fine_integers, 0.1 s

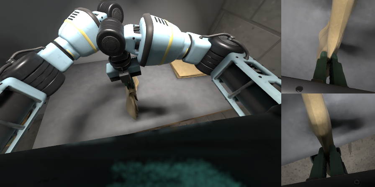R 416 -10 1058, 2 -15 -99, 2 -99 15, 8. L 592 -4 1058, 2 -16 -99, -3 99 -16, 7. Base. Head -9 54. Camera 134 -11 1391, 58 -9 -81, -15 -99 0
41584,-957,105821,29904,370,300,772,59199,-372,105764,-451,31091,-2461,714,0,0,0,-1512,9488

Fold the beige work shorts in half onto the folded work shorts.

41594,-959,107022,29917,375,171,426,59100,-356,106864,-448,31087,-2466,407,1,19,1,-1502,9502
